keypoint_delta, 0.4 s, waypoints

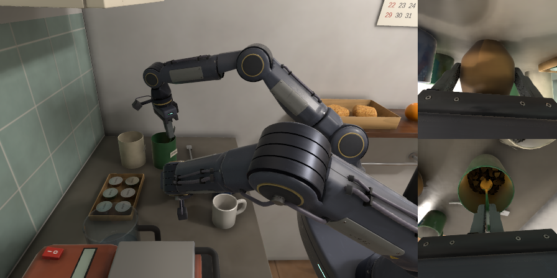R -128 442 839, 14 99 9, -52 0 86, 7. L -64 513 648, -2 65 76, -100 0 -3, 90. Camera 563, 2 48 88, 100 -3 0

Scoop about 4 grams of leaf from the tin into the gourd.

R509512506477503492484504481 L500500500508500501492500500
